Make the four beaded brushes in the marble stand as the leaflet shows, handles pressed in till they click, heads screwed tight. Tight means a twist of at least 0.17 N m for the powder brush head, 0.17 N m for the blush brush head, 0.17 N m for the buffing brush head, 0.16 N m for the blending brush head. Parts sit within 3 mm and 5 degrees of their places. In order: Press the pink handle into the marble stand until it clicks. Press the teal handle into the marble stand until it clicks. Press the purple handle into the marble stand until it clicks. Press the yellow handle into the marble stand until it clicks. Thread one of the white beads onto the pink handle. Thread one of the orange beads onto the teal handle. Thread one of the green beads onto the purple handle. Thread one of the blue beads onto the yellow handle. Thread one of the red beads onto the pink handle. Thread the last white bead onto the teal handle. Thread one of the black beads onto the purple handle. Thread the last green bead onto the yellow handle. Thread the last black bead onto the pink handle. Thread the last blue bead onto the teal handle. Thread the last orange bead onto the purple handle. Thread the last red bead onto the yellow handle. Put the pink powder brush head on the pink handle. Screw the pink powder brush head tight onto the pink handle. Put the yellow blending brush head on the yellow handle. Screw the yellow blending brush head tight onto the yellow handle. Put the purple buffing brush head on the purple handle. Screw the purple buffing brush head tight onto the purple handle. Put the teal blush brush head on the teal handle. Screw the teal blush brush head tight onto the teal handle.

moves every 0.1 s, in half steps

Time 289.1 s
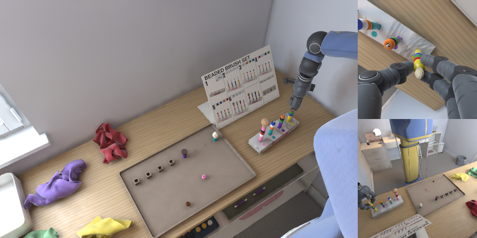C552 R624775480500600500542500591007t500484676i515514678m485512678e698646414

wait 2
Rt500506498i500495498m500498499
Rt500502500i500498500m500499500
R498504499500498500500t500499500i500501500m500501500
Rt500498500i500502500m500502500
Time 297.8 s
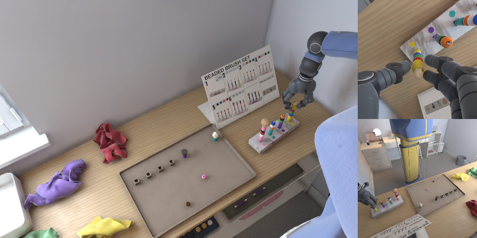C552 R624776481500600500400500507022t500477677i515522678m485521678e698646413

R498496499500408500500
R500496500503408499500
R498496499503406499500
R499496497501408498500
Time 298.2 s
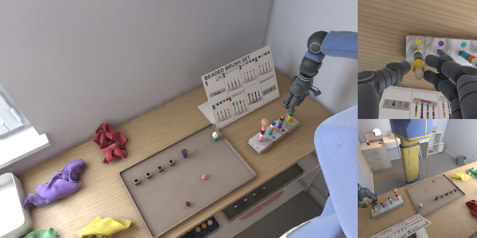C552 R624776482499600500425500433022t500477677i515522678m485521678e698646413

R499496497500408500500
R496496498500408500500
R496496498503408499500
R497496496503408499500
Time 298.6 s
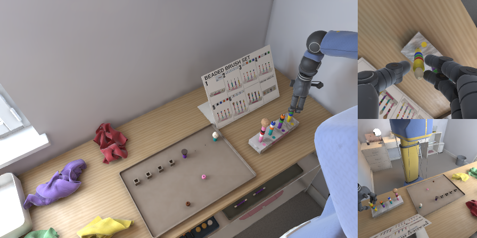C552 R624776482500600500486500401022t500477677i515522678m485521678e698647414

R499496497502406501500
R499498497500408500500
R500498496501408498500
R498496495503408499500
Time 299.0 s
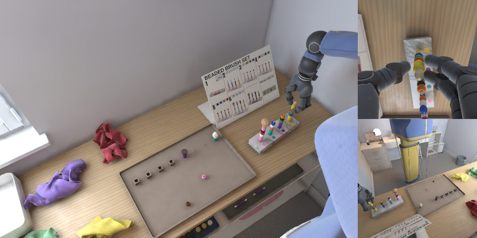C552 R624776482500600500554500416022t500477677i515522678m485521678e697647414

R498496495502408501500t500505500i500495500m500495500
R498496495500406500500
R497496496500418500500t500505500i500495500m500495500e495498506
R499496497500456500500t500505500i500495500m500495500
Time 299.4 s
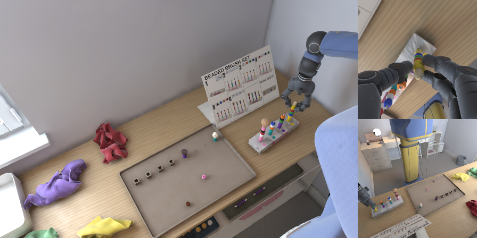C552 R624776481500600500595500468013t500481677i515517678m485517678e697647414

Rt500505498i500497499m500497499
Rt500516492i500489495m500489495
Rt500525486i500482491m500482491
Ri500483492
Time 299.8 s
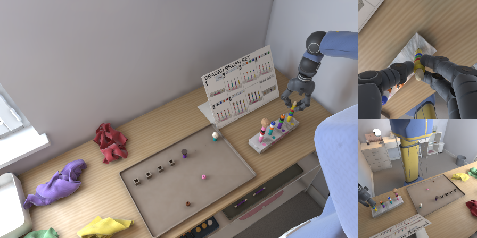C552 R623776481500600500596500472006t500485675i515513677m485513677e697646414

Rt500525487i500482492m500482492
R501494498502512501500t500526486i500481491m500481491
R501494498500546500500
R501494498500578500500
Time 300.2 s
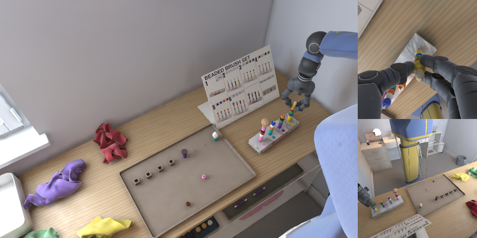C552 R623777481499600500591500458005t500485675i515513676m485513676e697646414

R501494498500592500500
R502494496500594500500
R502494496500594500500
R502494496500594500500
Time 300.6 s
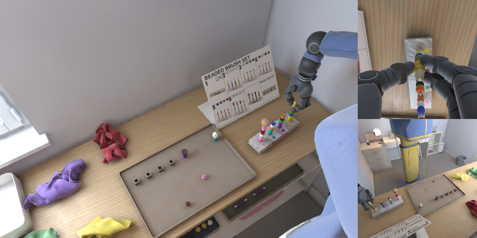C552 R624777482500600500543501410005t500485675i515513676m485513676e698647414

R502494496499594502500
R502494496499592502500
R501492494498592499500
R500492496498594499500
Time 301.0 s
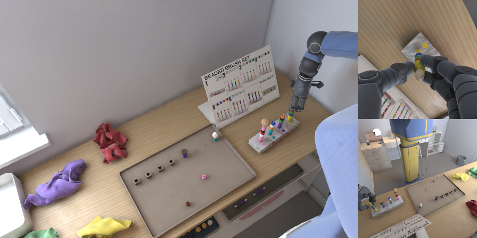C552 R624777482500600500474500404005t500485675i515513676m485513676e698647414

R498494495499594502500
R498492495499592502500
R498492495500592500500
R497494496500592500500
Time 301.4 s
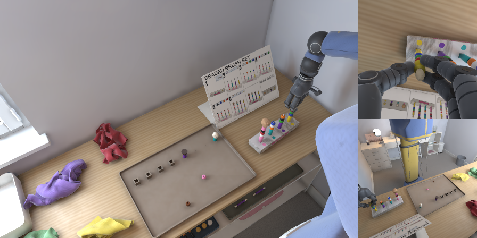C552 R625777481500600500417500444005t500485675i515513676m485513676e698647413

R495492496499594502500
R495492496499594502500
R495492496499592502500
R495492496500592500500
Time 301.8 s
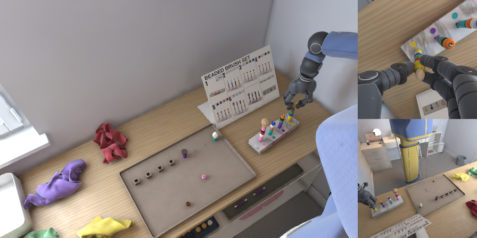C552 R625777481500600500401500511005t500485675i515513676m485513676e698647413

R495492496500592500500
R495492497499592502500e497500507
R495492497499592502500e497498505
R495492497499602502500e495500506
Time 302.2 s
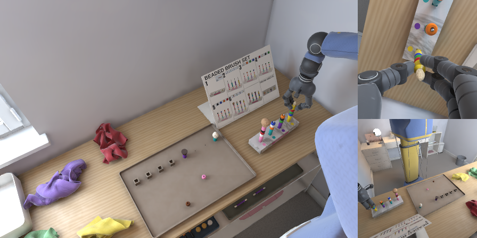C552 R625777480500600500428500569005t500485675i515513676m485513676e698647413

R495492497499606502500
R496492498500598500500
R496492500500592500500
R496492500499594502500
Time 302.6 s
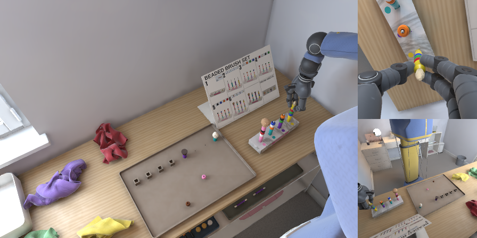C552 R624777480500600500495500600005t500485675i515513676m485513676e698647414

R496492498499594502500i500482492m500482492
R497492501502568501500t500513495i500491497m500491497
R500492500502528501500t500499500i500500501m500499500
Rt500499500i500502500m500502500
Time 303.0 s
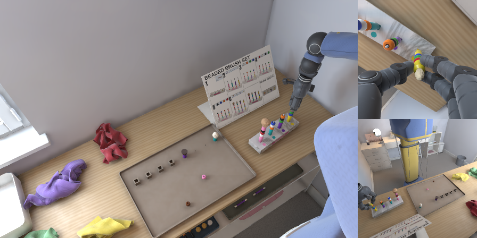C552 R624776480500600500542500591007t500484676i515514677m485513677e698647413

R501492498t500498499i500503499m500503499
R501492498500474500500t500498499i500503499m500503499
R502494496501436498500
R502496496501414498500
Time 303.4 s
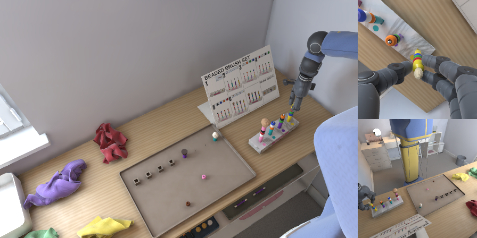C552 R624776481500600500520500598014t500480675i515517676m485516676e698646413

R502496496500408500500
R501496498502406501500
R501496498503406499500i500501501m500501501
R501496498501408498500t500498501i500502501m500503501
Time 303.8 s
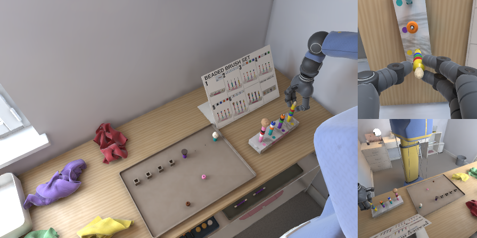C552 R625776481500600500452499588014t500481675i515517676m485517676e699646413

R501496498500408500500i500502501
R501496498500408500500t500498501i500503501m500503501
R501496498503408499500t500498501
R499496497503408499500
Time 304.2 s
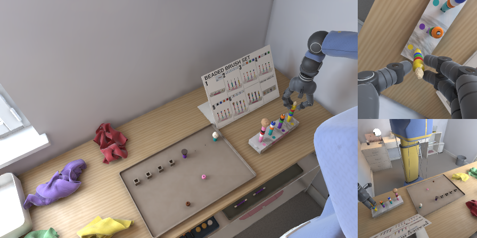C552 R625776481500600500407500536019t500478676i515520678m485520677e699647413

R501496498500406500500
R498496499500408500500
R498496499503408499500i500501500
R498496499503408499500e495498506
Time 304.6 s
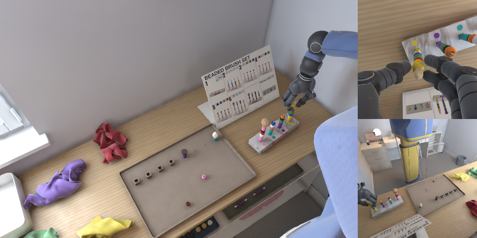C552 R625776481500600500406500467020t500478677i515521678m485520678e698647413

R501496498501408498500
R498496499500406500500
R499498497500408500500
R498496499502408501500
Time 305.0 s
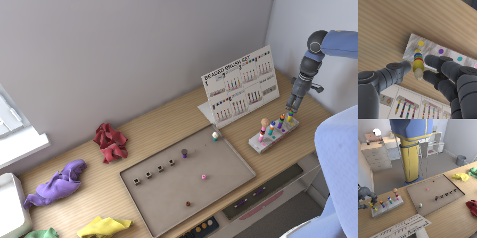C552 R625776481500600500449499414021t500478677i515521678m485520678e698646413

R496496498503408499500
R497496496503406499500
R497496496502408501500
R497496496500408500500
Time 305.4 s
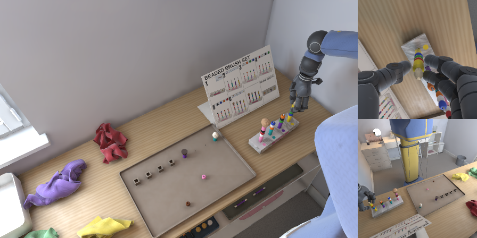C552 R624776482500600500509500400021t500478677i515521678m485520678e698646413

R500498496501408498500
R500498496503406499500
R498496495502406501500t500505500i500495500m500496500
R497496496500408500500
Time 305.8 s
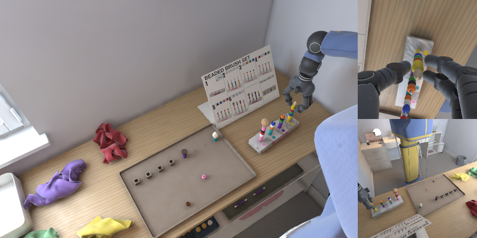C552 R624776481499600500577501437019t500479677i515520678m485520678e698646413

R497496496501414498500t500505500i500495500m500496500
R499496497500448500500t500500499i500495500m500496500
R500496496t500501499i500499500m500501500
Rt500510496i500495498m500495498
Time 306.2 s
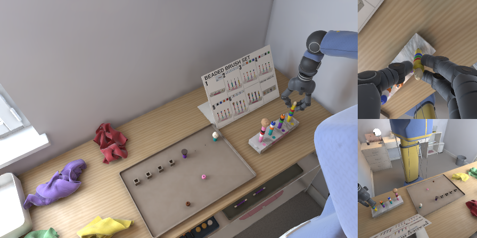C552 R624776481500600500596500473012t500481676i515515678m485516678e698647414

Rt500521491i500487494m500487494
Rt500527487i500482491m500482492
Rt500528486i500480491m500482492
R502494496503506499500t500528485i500479490m500481492
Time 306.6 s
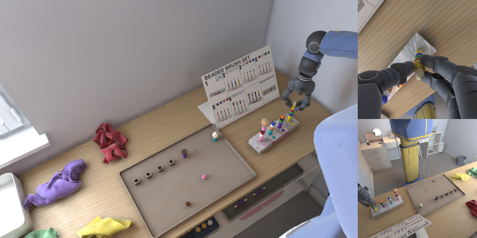C552 R623776481499600500596500472005t500485675i515513677m485513676e698647414

R504494497500538500500
R504494497500574500500i500480491m500482492
R504494497500592500500t500526486
R504494497500594500500
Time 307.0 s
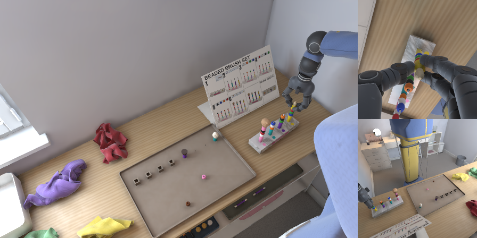C552 R624776481500600500574501433005t500485675i515513677m485513676e698647413

R504494497500596500500
R502494496500594500500
R502494496497594501500i500481491m500483492
R503494495497596501500
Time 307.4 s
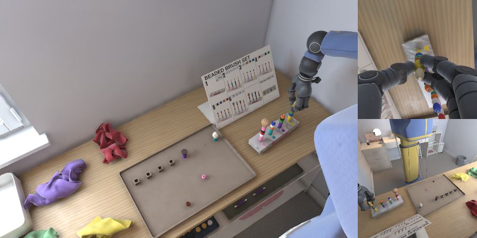C552 R624776482500600500522501402005t500485675i515513677m485513676e698647413

R503494495500594500500
R501494494500594500500
R501494494500596500500
R501494494498594499500
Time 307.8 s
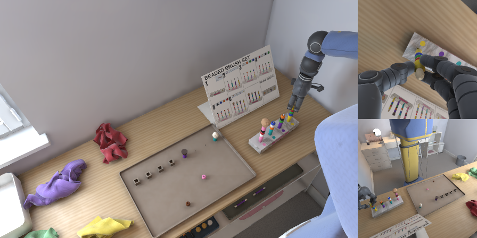C552 R625776482500600501445500416005t500485675i515513677m485513676e698647413

R501494494497594501500
R499494493499594502500
R499494493500594500500
R498494495500594500500
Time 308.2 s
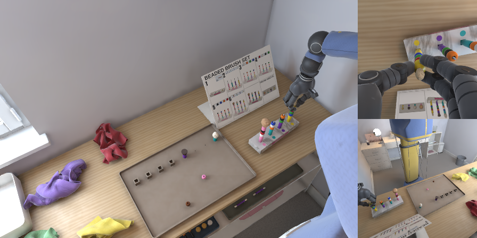C552 R625776481500600500404500472005t500485675i515513677m485513676e699647413

R498494495499594502500
R498494495499594502500
R497494496497594501500
R497494496499592502500
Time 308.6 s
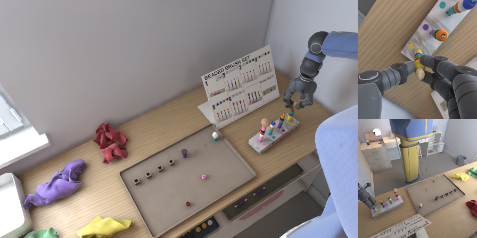C552 R625776481500600500409500541005t500485675i515513677m485513676e699647413

R497494496500592500500
R497494496500594500500
R496494498499594502500e497498505
R496494498499592502500
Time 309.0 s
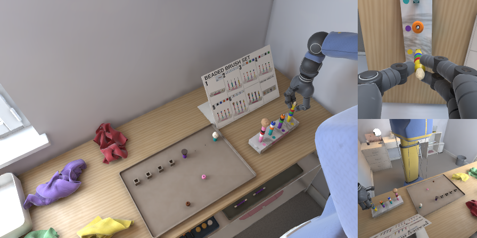C552 R625776480500600500449500586005t500485675i515513677m485513676e699647413

R496494498499598502500
R498494499500596500500
R498494499500592500500
R500494500500576500500t500515493i500490496m500490496
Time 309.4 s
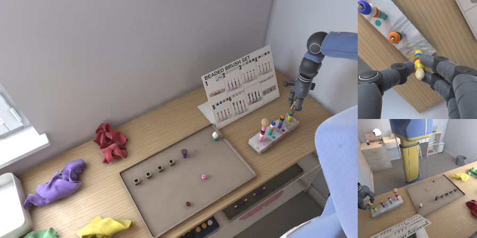C552 R624776480500600500526500597005t500485675i515513677m485513676e698647413

R500494500500538500500t500501500i500499500m500499500
Rt500499500i500501500m500501500
Rt500498500i500503500m500503500
R504496497500480500500t500498499i500504499m500504499
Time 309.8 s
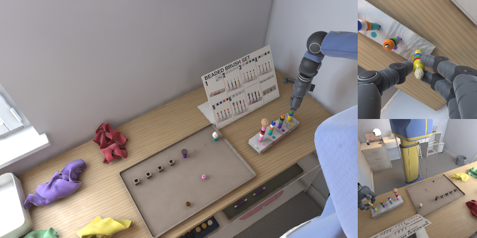C552 R624776480500600500542500591010t500482676i515515677m485514677e698647413

R502496496502444501500i500503500m500504500
R502496496502418501500t500499499i500502500m500502500
R502496496501408498500
R501496498501408498500
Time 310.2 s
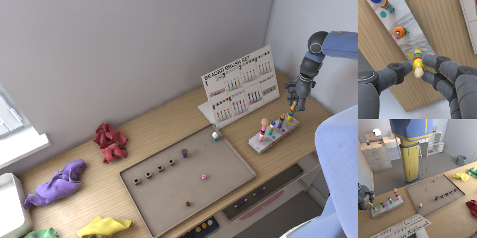C552 R625776480500600500489500599015t500480675i515517677m485517676e699647413

R501496498500408500500t500499501i500502501m500501501
R501496498500408500500t500498501i500503501m500503501
R501496498502406501500m500503501
R501496498503408499500
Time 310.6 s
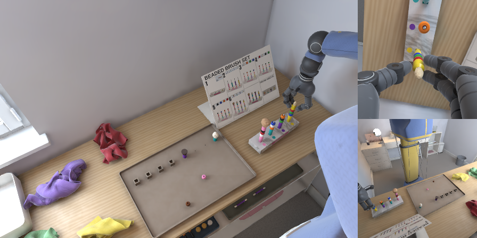C552 R625776481499600500427499569018t500479676i515520678m485519677e699647413

R501496498503408499500t500499500i500501500m500502501
R499496497500406500500
R501496498500408500500i500501500
R500498500501408498500
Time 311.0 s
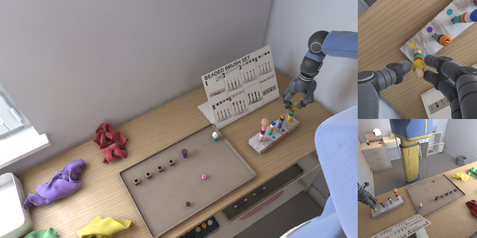C552 R625776481499600500400499505021t500478676i515521678m485521678e699647413

R500496500503408499500
R499496497503406499500
R499496497501408498500
R497496496500408500500e495502506
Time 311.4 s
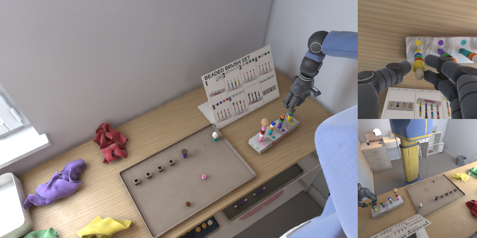C552 R625776481500600500421500439021t500478676i515521678m485521678e698647413

R498496499500408500500
R498496499502408501500
R497498496503408499500
R497496496503406499500
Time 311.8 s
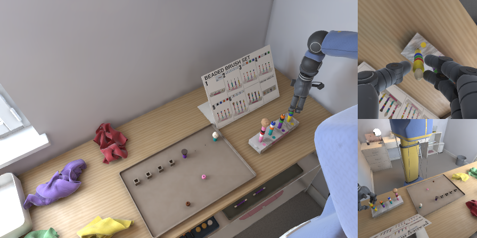C552 R625776481499600500470500405021t500478676i515521678m485521678e698647413

R497496496500406500500
R499496497500408500500
R499496497503408499500
R497496496503408499500
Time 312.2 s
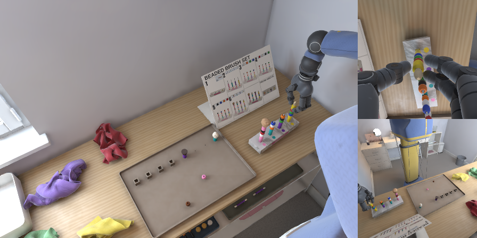C552 R624776482500600500548500412021t500478676i515521678m485521678e698647413

R498496495500408500500t500504500i500496500m500495500
R498496495500406500500
R499496497502410501500i500495500m500495500
R499496497502440501500t500498500i500495500m500495500
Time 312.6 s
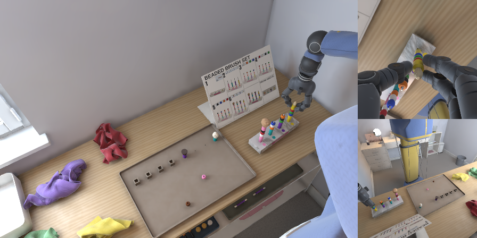C552 R624776481499600500593501463014t500481676i515517678m485517678e698647413

R500496496t500501500i500499500m500499500
Rt500511496i500493497m500492497
Rt500522491i500486494m500485493
Rt500519492i500488495m500487494
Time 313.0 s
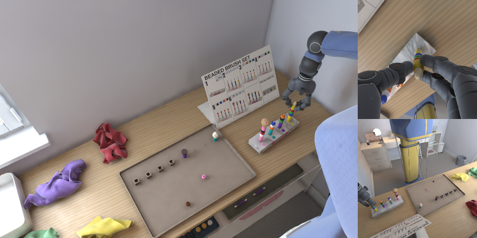C552 R624776481499600500596501472007t500483676i515513677m485513677e698647413

Rt500520491i500488495m500486494
R502496496500502500500t500523488i500485493m500483492
R502496496500532500500t500526486i500482492m500481491
R503496499500570500500t500527485i500481491m500480490
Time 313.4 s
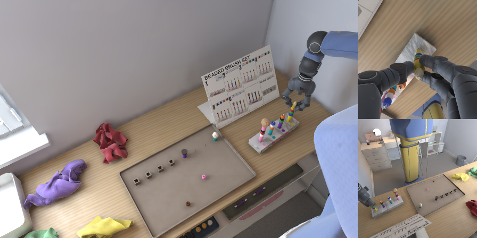C552 R624776481499600500590501457005t500484675i515512676m485512677e698647413

R503496499498588499500m500480491e494500508
R504496497498592499500t500527486
R504494497500602500500
R504494497500598500500
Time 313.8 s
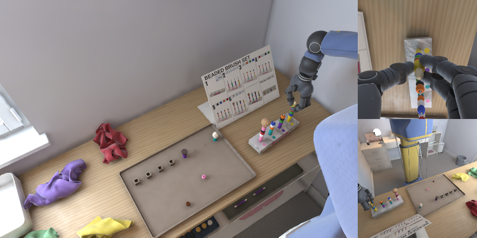C552 R624776482500600500541500409005t500484675i515512676m485512677e698647413

R504496497500596500500
R502496496500594500500
R503494495500594500500
R503494495497594501500
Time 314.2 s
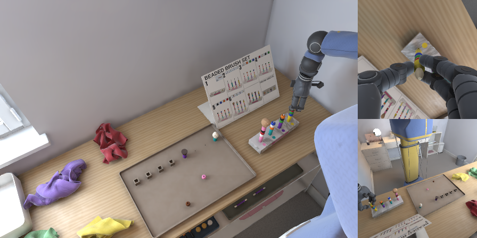C552 R625776482500600500473500404005t500485675i515512676m485512677e698647413

R503496495497594501500
R503496495500594500500
R501494494500594500500
R501494494500596500500
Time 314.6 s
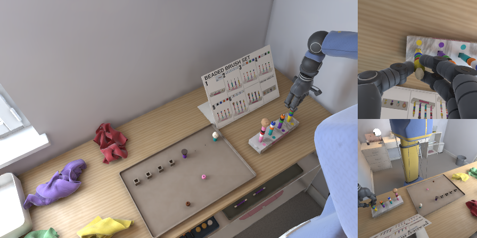C552 R625776481500600500417500444005t500485675i515512676m485512677e698647413

R500494496500594500500
R500494496499594502500
R500494496499594502500
R500494496498594499500
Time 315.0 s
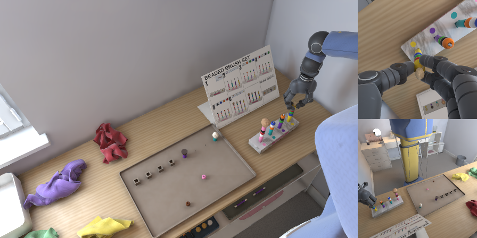C552 R625776481500600500401500512005t500485675i515512676m485512677e699647413

R498494495498594499500
R498494495499594502500
R500494496499592502500
R499494497500592500500
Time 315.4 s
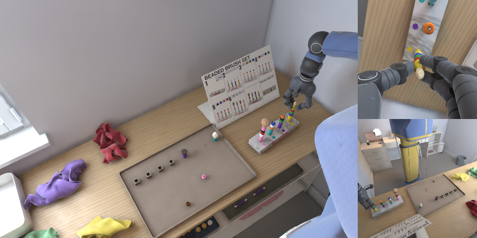C552 R625776480499600500426499567005t500485675i515512676m485512677e699647412

R497494496500594500500
R497494496500594500500
R498494499499592502500
R498494499499592502500e497498505
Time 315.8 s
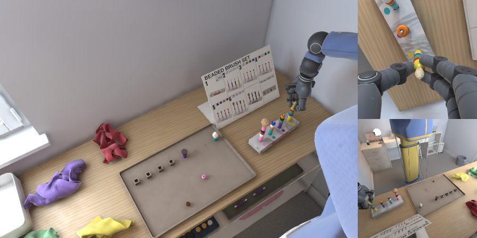C552 R624776480499600500495500600005t500485675i515512676m485512677e699647413

R498494499500594500500
R498494499500588500500t500518492i500488495m500487494
R501494498500548500500t500504498i500497499m500497499
R501494498500514500500t500499500i500501500m500501500
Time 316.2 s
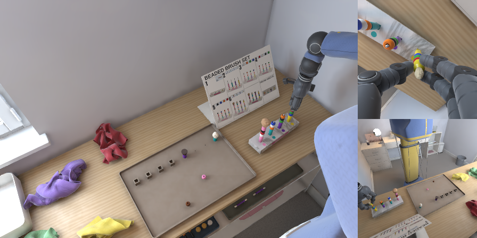C552 R624776480500600500542500591007t500483676i515513677m485513677e698647413

Rt500498500i500502500m500502500
R501496498500486500500t500498500i500504500m500503500
R502496496500452500500m500503500
R502496496500420500500t500499499i500503500
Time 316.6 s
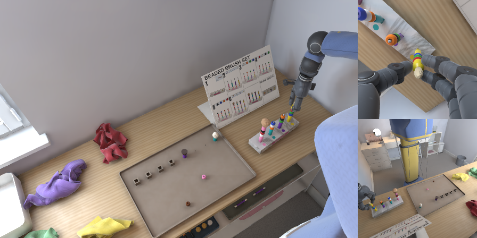C552 R624776480500600500519500598013t500480676i515516677m485516677e698647413

R502496496502408501500i500501500
R502496496503408499500
R502496496501408498500i500501500m500503500
R501498498500406500500
